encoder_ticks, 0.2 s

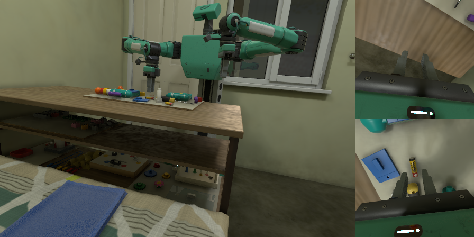R joints 88 22 -97 89 88 -83 141, 614 -51 823, 0 -1 -100, -96 -28 0, 30. L joints 94 56 -89 98 93 -95 -18, 599 340 930, -1 0 -100, -87 -50 1, 30. Torso joints 534. Camera 1447 623 921, -84 -49 -23, -52 85 8
3054,2299,948,3061,3051,1106,3654,30,3121,2687,1037,3164,3110,973,1845,30,534

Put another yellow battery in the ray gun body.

3051,2298,947,3060,3048,1108,3652,30,3121,2687,1037,3163,3110,973,1844,30,534
